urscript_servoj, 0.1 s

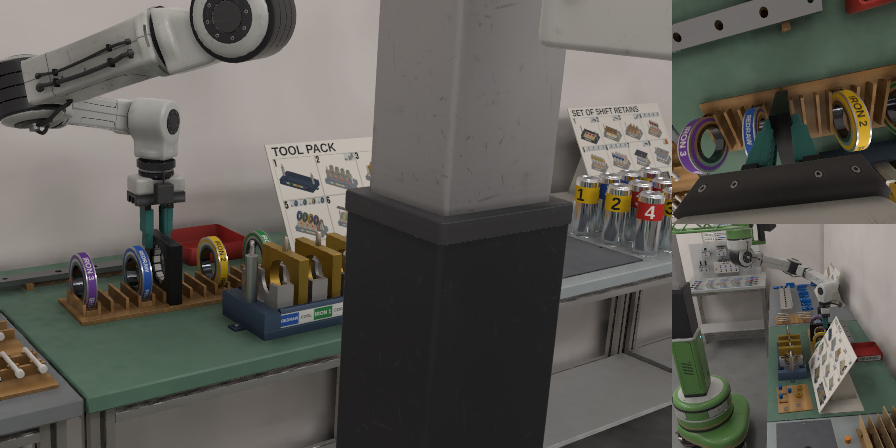R joints -39 71 102 89 -71 -78 128, 786 -87 106, 0 0 -100, -5 -100 0, 24. Torso joints 586. Base. Camera -713 606 584, 78 -57 -26, -58 -81 5
servoj([-0.6767, 1.2414, 1.7829, 1.5590, -1.2347, -1.3690, 2.2420])
rq_move(190)
set_torso([0.586])
set_base([0.000, 0.000, 0.0000])

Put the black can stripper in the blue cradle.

servoj([-0.6780, 1.2572, 1.7798, 1.5715, -1.2487, -1.3743, 2.2379])
rq_move(255)
set_base([0.000, 0.000, 0.0001])
